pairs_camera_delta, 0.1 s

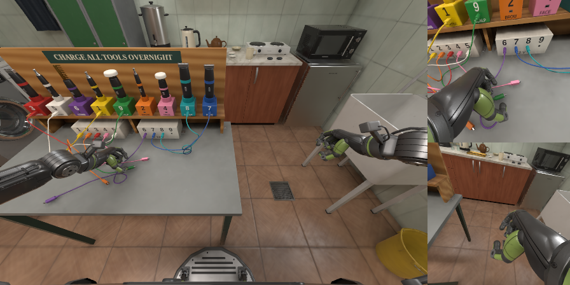R 373 29 515, -43 50 75, 26 -72 64, 16, tips 17 25 107, 17 69 108, 7 43 74, -10 40 66, -21 39 59. L -375 91 621, 44 53 72, 36 63 -69, 31, tips 16 -15 111, 16 -78 109, 7 -43 74, -10 -40 66, -21 -40 59. Base. Head 0 46. Camera 556, 0 -70 -72

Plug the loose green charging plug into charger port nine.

R: thumb thumb_x=-1 thumb_y=+0 thumb_z=+0 index index_x=+0 index_y=+0 index_z=+0 middle middle_x=+0 middle_y=+0 middle_z=+0 ring ring_x=+0 ring_y=+0 ring_z=+0 little little_x=+0 little_y=+0 little_z=+0 | L: position x=-21 y=+1 z=-2 rotation rx=+3.7 ry=-2.3 rz=-0.1 grip=-8 thumb thumb_x=+0 thumb_y=-5 thumb_z=-5 index index_x=+0 index_y=+4 index_z=-1 middle middle_x=+0 middle_y=+0 middle_z=+0 ring ring_x=+0 ring_y=+0 ring_z=+0 little little_x=+0 little_y=+0 little_z=+0 | head pan=-0.1 tilt=-0.1
